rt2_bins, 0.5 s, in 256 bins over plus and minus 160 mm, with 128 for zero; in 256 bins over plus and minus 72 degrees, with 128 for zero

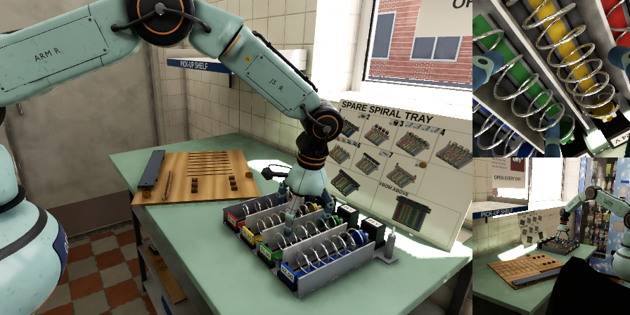R 582 -211 66, 2 17 -98, 90 42 9, 111, tips 0 -60 147, 60 34 147, -52 32 147. Base. Camera 117 -648 451, 51 78 -35, 83 -55 0

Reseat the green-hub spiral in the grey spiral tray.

0 128 128 128 128 128 128 88 128 138 128 128 128 128 128 128 128 128 128 128
